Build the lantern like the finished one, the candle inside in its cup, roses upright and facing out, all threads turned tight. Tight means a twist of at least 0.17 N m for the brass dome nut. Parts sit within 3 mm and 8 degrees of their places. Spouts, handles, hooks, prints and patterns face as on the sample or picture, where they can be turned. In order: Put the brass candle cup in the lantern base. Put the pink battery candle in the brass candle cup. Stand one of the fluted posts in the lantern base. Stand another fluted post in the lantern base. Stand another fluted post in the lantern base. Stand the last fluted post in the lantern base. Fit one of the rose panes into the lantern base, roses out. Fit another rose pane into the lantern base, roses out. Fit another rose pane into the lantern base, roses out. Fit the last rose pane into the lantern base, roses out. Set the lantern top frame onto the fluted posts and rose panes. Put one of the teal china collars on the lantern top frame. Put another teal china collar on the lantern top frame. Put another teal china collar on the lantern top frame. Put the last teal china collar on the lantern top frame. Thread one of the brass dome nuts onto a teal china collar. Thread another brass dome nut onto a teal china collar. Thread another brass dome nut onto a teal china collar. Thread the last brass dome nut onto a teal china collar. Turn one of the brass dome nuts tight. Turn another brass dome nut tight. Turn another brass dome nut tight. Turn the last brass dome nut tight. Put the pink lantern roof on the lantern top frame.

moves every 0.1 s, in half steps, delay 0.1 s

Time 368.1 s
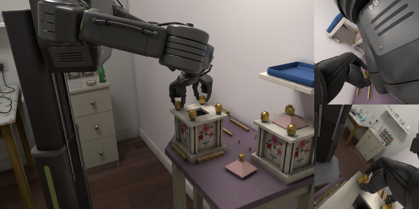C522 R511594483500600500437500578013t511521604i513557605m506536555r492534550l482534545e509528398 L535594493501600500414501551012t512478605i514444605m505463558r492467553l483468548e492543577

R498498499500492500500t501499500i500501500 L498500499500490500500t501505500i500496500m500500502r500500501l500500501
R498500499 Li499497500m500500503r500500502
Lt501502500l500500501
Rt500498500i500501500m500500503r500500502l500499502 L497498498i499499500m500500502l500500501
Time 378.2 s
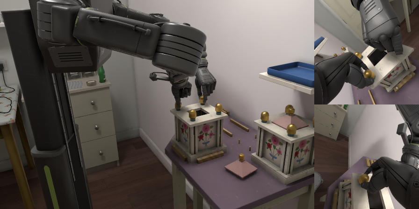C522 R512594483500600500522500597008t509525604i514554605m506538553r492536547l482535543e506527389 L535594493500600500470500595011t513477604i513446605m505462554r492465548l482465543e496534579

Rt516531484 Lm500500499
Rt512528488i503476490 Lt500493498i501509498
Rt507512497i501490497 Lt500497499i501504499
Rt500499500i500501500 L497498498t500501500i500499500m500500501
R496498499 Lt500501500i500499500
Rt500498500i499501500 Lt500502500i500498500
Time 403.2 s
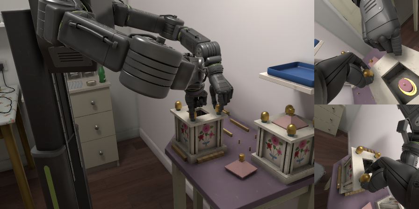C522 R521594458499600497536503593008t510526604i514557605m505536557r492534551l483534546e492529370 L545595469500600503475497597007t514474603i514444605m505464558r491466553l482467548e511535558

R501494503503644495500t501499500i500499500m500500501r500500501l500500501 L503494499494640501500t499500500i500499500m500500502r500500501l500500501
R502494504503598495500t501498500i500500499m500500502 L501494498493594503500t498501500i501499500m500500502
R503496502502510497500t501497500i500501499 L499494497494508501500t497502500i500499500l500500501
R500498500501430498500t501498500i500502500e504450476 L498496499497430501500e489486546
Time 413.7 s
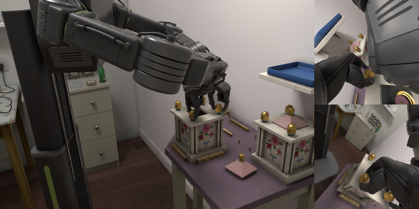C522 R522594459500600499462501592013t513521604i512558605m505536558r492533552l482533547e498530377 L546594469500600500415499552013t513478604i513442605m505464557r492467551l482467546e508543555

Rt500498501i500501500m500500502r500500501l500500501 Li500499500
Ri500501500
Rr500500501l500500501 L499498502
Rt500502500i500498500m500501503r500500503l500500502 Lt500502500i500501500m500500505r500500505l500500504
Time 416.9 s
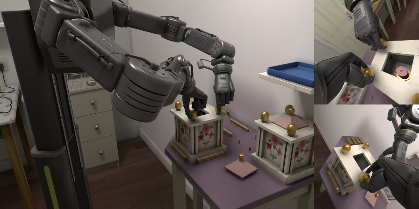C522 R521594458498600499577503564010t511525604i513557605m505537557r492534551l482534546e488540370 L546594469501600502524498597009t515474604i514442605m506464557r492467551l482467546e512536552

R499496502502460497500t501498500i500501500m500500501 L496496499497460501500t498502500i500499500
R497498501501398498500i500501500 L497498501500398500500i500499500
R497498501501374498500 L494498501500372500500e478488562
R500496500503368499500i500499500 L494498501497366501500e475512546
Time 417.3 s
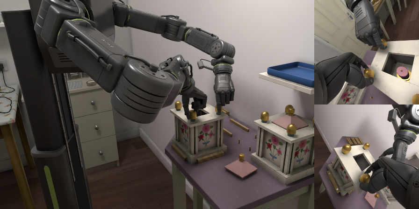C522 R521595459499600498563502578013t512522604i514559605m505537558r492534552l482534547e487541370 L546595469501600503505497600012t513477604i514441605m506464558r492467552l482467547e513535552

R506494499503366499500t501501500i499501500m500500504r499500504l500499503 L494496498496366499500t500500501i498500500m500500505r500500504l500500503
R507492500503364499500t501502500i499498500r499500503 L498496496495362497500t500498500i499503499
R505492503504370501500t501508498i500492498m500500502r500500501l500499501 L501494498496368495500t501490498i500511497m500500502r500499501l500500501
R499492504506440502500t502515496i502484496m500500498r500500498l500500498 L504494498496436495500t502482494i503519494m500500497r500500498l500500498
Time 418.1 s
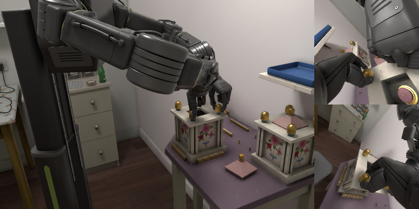C522 R522594458500600498504502600008t512526604i514556605m506537558r492533552l482533547e495529372 L545595469499600502444498583008t513474604i512443605m506464558r492466552l482467547e508540558

R496496502504636498500t503517494i502484495m500500498l500500499 L504494501496634499500t501485495i503517495m500500498
R501494503505640496500t503508498i502493498m499500500 L503494499494638501500t500493498i501508498m500500501
R502494504503640495500t502499500i501500500m500500501r500500501l500499501 L501494498494638501500t499500500i500499500r500500501l500501501
R502494504503580495500t502498500i500501500 L497494498494578501500t498501500
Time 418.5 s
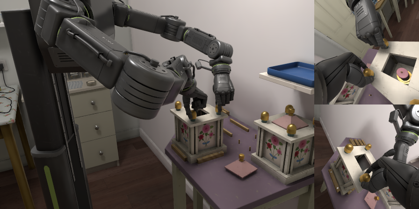C522 R521594459498600499572502570008t509526603i513557605m505537557r492533551l482533546e488538369 L546595470501600503517497599008t515474604i512442605m506464557r492467551l483466546e512536554

R501496503502492497500t502498500i500501500 L497494498494490501500t498502500i500499500e501494506
R497498501499418497500t502499500i500502500 L496498499500416500500t499502500i500498500
R497498501500380500500t501500500i500501500e522414474 L496498502500380500500
R498496499502368501500i500499500 L494496501498370499500i500500499e477502554
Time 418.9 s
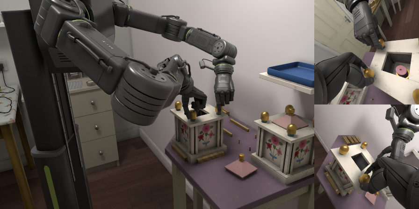C522 R521595459499600499569502572013t511523604i514559605m506537557r492533552l482533547e487542370 L546595469501600502512498599012t513477604i512440605m506464558r492467552l482467547e513535551

R504494498503366499500t500499500i500499500m500500501 L494496498496368499500t500501500i500501500
R507494500504366498500t501502501i499496500m500500505r500500504l500500503 L496496495496364499500t499498500m500500505r500500503l500500503
R506494502506362499500 L501494496495358497500t500496499i501504500m500500504
R502492504506408502500t501501500i500498500r500501502 L504494498496404495500t501489497i502511498m500499501r499499500l500500501
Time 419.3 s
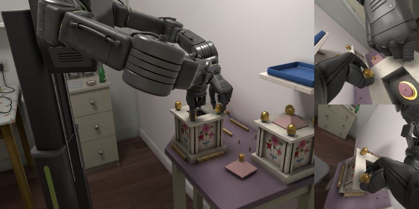C522 R521595458500600497499503600012t512523604i513558605m506536560r492533554l482533549e493529371 L545595469498600503441497581011t513476604i512440605m506464560r492467554l482467548e509537558

R498494503504492501500t501507498i501491498m500500499r500501499l500500499 L503494499496490495500t502482494i503518495m500500497r500500498l500500498
R497496501503572499500t501516495i502485495m500500497r500500497l501500498 L500498500498570499500t502480493i502518494
R494498501500614500500t502520493i503482494e463508461 L499498502500614500500t502478493m500500497r500500498l501500498
R493496503503630499500i503483494m500500497r500500498l501500498 L499496502500630500500m500500497r500500498l501499498
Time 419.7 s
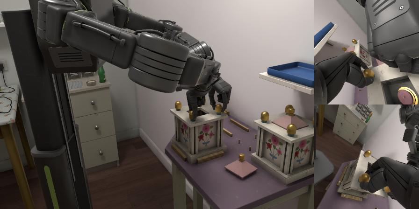C522 R522594458500600498497502600009t512525604i513556605m506537560r492534553l482533548e496528373 L545595469499600502438498578008t513474604i513443605m506464558r492467552l482467547e508541558

R496496502503634499500t504520493i503481493m500500497r500500498l500500498 L503496502498632499500t501481493i503518494r500500498
R498496503504638498500t503512497i501488497m500500499r500500499l500500499 L504494498496634499500t501489496i502512497m500500499r500500499l500500499
R499494502503642495500t502501500i500498500m500500501r500500501l500500501 L501494498494640501500t499499500i500502500m500500501r500500501l500501501
R501494503503612495500t502498500i500501500m500500502 L498494496493610503500t498501500i500499500m500500502
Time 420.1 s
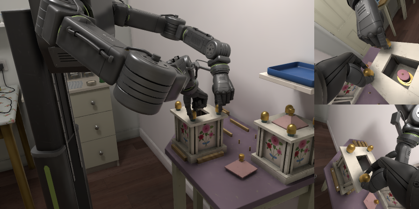C522 R521595459498600498566503575009t509525604i513556605m506537557r492533552l482533546e489536369 L546595470501600503509497600008t516473604i512442605m506464556r492467551l482466546e512534555

R502494501503530495500t502498500i500501500 L497494498494526501500t498502500i500499500
R500498500501446498500t501498500i500502500 L498496499497442501500t498502500i500499500e490490537
R497500501500390500500t501499500 L497500501501390498500
R497498501500370500500i500501500 L494498501500372500500i500501500e479488561
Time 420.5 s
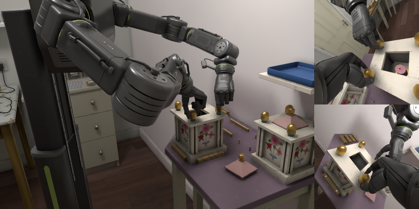C522 R521594459499600499574502567013t510522604i513558605m506537559r492534553l482533548e487542371 L546594469500600501519499598011t514476604i512441605m506464558r492467552l482467547e513536550

R500494500503366499500t501498500 L493498500497368501500e475516541
R506494499506366499500 L494496498496366499500i500502500
R507494500506364499500m500500502r500500501l500500501 L498496496497362498500
R505492503506372502500t501499500 L501494498496366495500i500503499e491550473
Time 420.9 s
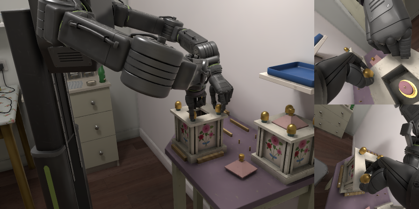C522 R521595458500600497506503600015t511521604i513559605m506537559r492534553l482533548e493529370 L545595469498600502447497585012t513477604i512441605m506464558r492467552l482467547e510536558

R498492506506408502500r500500501l500500501 L503492499496404495500
R497492505i499500500 L503494499496446495500
R496496502502480501500 L500496500
Rt500499500m500500501r500500501l500500501 Lt501498499
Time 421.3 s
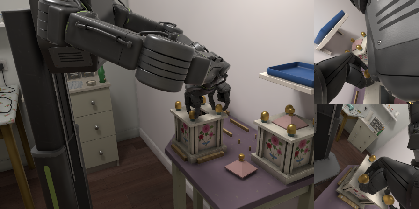C522 R522594459500600500459500591015t512520604i513559605m506537561r492534554l482533549e498530377 L546594469500600500412500548012t513478605i512443604m506464558r492467552l482467547e508543555

R497498501500498500500 Lt501497499i500499501
hold
Ri500499500r500500501 Lt500500499i500498501m500500502r500500502l500500502
R498500499500502500500t500504501i500495500 L497500501502502501500t499501500i500504500m499500505r500500504l500500503
R498502499500506500500 L498500499502506501500t500496500i501504499m499500504r500500503
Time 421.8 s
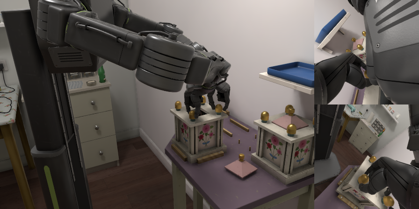C522 R522594459500600500457500590016t512519604i512559605m506537562r492534555l482533550e499530378 L546594469500600500412500547013t513478604i512441605m506464559r492467553l482467548e508543554

R498502499500534500500i500496500 L498500499500534500500t501488498i502512497m500499500r499499500l500499500
R498502499498572499500t501505499i501494499e478482464 L497500501500572500500t502480494i503518494m500500497r500500497l500500498
R497500498498606499500t502513496i502486496m499500498r500500498l500500498 L497500501500606500500t502477492i503521492
R494500498500620500500t503518494i504481493m500500497l501500498e460504455 L497500501500622500500i503521492m500500497r500500498l501500498
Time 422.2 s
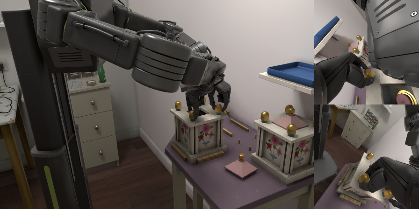C522 R522594459500600499481501598011t512523605i512556606m506537562r492534556l482533550e497529375 L546594469499600501426499567009t513475604i513445605m505464559r492466553l482467548e509541556

R493498500503626499500t503512496i503484495r500500497 L499498502498626499500i504522492r500500498l501499498
R493496503504628498500t503511497i502486496m500500497l501501498 L500498500497626501500m500500497r500500498
R496496502502632497500t503507498i500490497m500500499l500500499 L500498500497628501500t501486496i502515496m500500499l500500499
R499496502503638495500t501501500i500497500m500500501r500500501l500500501 L498498499496636502500t500497499i500504499m500500501r500500501l500501501
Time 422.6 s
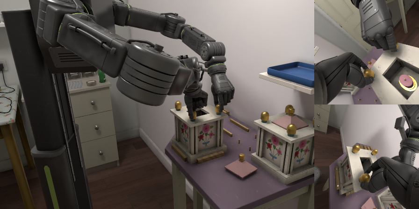C522 R521595458498600498541503591008t510525604i514556606m506537559r492534553l483533547e491532369 L546594469500600502480498598008t513474604i513444605m505464557r492466551l483466546e512533557

R502494501503616495500t500499500i501500500 L497498498494614501500t499501500i499500500
R503496499503538495500t500498500i500501500l500500501 L497498498494536501500t499502500i500499500e506504476
R500498500501454498500t501497500i500501499 L496498499497452501500t499502500i500499500
R497500501500396500500t501498500i500502500 L496500502502396501500
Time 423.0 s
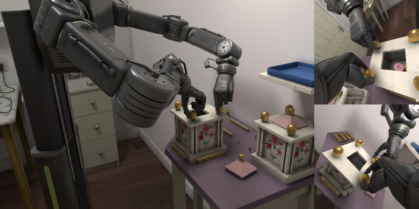C522 R522594459499600500584501555012t510523604i514557606m506537559r492533554l482533548e488544372 L546594469501600500535499594012t514477604i512442605m505464557r492467552l482467547e514535548

R497498501500380500500t500498500i500502500 L494498501500380500500
R500494500504400498500 L494496498496400499500e484498540
R504492501504426498500t500499500 L495494497494426501500e482522524
R503494499503444499500t501499500m500500501r500500501l500500501 L497496498496444499500e481538514
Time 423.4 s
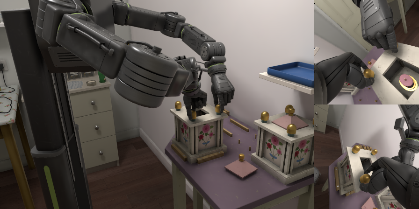C522 R521595459500600499538501593015t511521604i514559606m506537559r492533554l482533548e490533369 L546594469500600502476499597013t513478604i512441605m505464558r492467552l482467547e512532556

R500496500502452501500i499500500m500500502e523468513 L498498499498452499500i500501500
R500498500502456501500t502499501l500500501 L497498501498454499500
R500498500500458500500m500500502r500500501l500500501 L497498501500454500500
R497500501500440500500t501504501i499494500 L497500501500438500500t499497500i500505500m500500505r500500504l500500503
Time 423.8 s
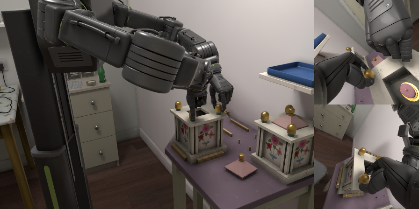C522 R522594459500600500510500599016t512520604i513559606m506537561r492533555l482533549e493527370 L546594469500600500449500586013t513478604i512442605m505464558r492467552l482467547e509537559

R497500501500408500500t501502500i500498500 L498500499502410501500t500495499i501506499m500500504r500500503
R496498502503430499500t501509498i501491498m500500499r499500499 L500498500501430498500t501487497i502514496m500500501r500499500l500499500
R498498503503502499500t501515495i502484495m500500497r500500498l500500498 L500498500499500497500t502480493i503521492m500500497r500500497l500500498
R497498501500574500500t502521493i504478492r500500497l501500498 L497498501498572499500t503478492i503521492l501500498
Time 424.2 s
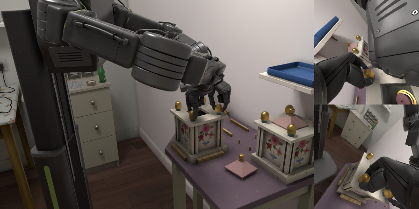C522 R522594459500600500472500596011t513523604i513556605m506536562r492533555l482533550e497528375 L546594469499600501421499561009t512476604i513445605m505464560r492466554l482467549e508543556

R494498501500612500500t502522492i504478492m500500497e463508459 L496498502500614500500t503477491m500500497r500500498l501500498
R493496503500624500500i503477491m500500497r500500498l501500498e451550465 L499498502497628501500t503478492i504521492m500500497r500500498l501500498
R493496503503630499500t505521492r500500498 L502498501497632501500t503480493r500500498
R497496501502638497500t506514496i498485494 L503496499496634499500t501487496i502515496m500500499l500500499
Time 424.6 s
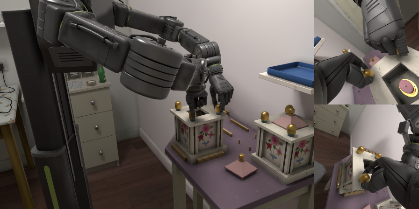C522 R521595459498600498531503595007t507526603i519554605m506537558r492533552l483533547e492530370 L545595469499600503470497595007t513474603i514444605m506464556r492466551l483467546e510536558

R500496500503642495500t504502500i498497499m500500501r500500501l500500501 L498496499494638501500t500497499i499504499m500500501r500500501l500500501
R502494501503618495500t504498500i499501500m500500502 L498496499494616501500t499501500i499499500m500500502
R502494501503538495500t503497500i501501500 L498496499494536501500t498502500i499499500
R500498500502452497500t502498500i500502500 L498496499497450501500t499502500i500499500e491492532
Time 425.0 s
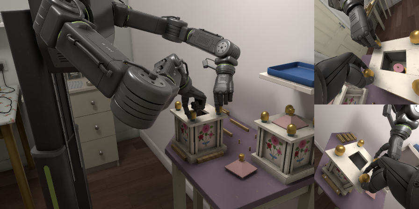C522 R521594459498600500585502552010t509524604i518556606m506536558r492533552l482533547e487544372 L546595469501600501538498592010t514475604i513442605m506464557r492467551l483467547e514536549

R497498501501394498500t501499500i500502500 L497498501500392500500t499501500
R497498501500372500500t501499500 L494498501498372499500e479490561
R500494500503368499500 L493496500497368498500e476512544
R504494501503366499500t503501501i496502500m499500504r500500503l500500502 L495496497495366497500t500499501m500500505r499500504l500500503
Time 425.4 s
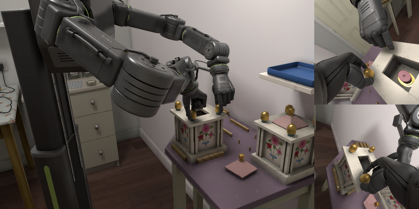C522 R521595458499600498545503589013t510522604i518558606m506537559r492533553l482533548e488537369 L546595470500600503484497599012t513477604i513440605m506464558r492467552l483467547e512534555

R506492502506364499500t502502500i495499499m500500503 L498494496495362497500t500498500i500504499
R505492503506376499500t502509498i497491497m500500501r500501501l500500501 L502494497495372497500t501491498i502511497m500499502r500499501l500500501
R499492504507450500500t500502500i498499500m500500501r500501501l500500501 L503492499495446497500t502483494i503519494m500500498r500500498l500500498
R498496503503536499500t501506499i501494499m499500500r499500500l501500500 L500496500497534498500t502478492i503523492
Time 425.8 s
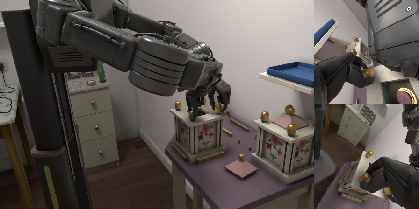C522 R522595458500600498475502597010t513525603i513558605m505536561r492534555l482533549e496530374 L545595469499600501422498563010t513476604i513443605m506464561r492466554l482467549e508542557

R494498501500598500500t501515495i502486496m500500498r500500498l500500498 L497496501498598499500i502520493m500500497r500500498l501500498
R494498501500624500500t502522492i503479493e459522464 L497496501500626500500t502478491m500500497r500500498l501500498
R493496503503632499500m500500497r500500497l500500498 L502494501498632499500t502479492i504521493r500500498
R498496503504636498500t503518494i502482494m500500498 L503494499496634499500t502483494i503519494m500500498
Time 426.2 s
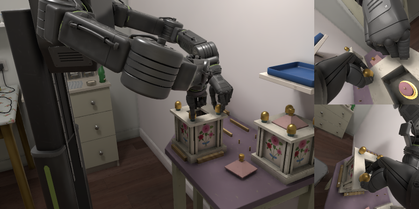C522 R521595458499600497524503597008t511526603i514556605m505536560r492534553l482533548e493530370 L545595469499600503462497593007t513474604i512444605m506464558r492467551l483467546e509538558

R499496502505640496500t503507498i501493498m500500499r499500500 L501494498496636499500t500493498i501508498m500499500
R501494503503638495500t502499500i500501500m500500502r500500501l500500501 L499494497494636501500t499500500i499500500m500500501r500500501l500500501
R501494503503572495500t502499500i500501500m500500502 L498494499494570501500t498501500i500499500e515506452
R501496503502484497500t502498500i500501500e500488493 L497494498494482501500t498502500i500499500
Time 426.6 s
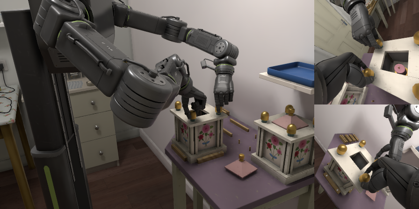C522 R521594459498600499584502554010t510525604i514558605m505536559r492534553l482533548e487543371 L546595469501600502535498593010t515475604i512442605m506464557r492467551l482467546e513536550

R499498502499410497500 L497498501500412500500t498502500i500498500
R497498501500376500500 L494498501500378500500
R500496500502368501500t501501500i500499500 L494498501498368499500e478502552
R504496498503366499500t501499501i498502501m500500502r500500502l500500502 L494496498496366499500m500500503r500500502l500500502
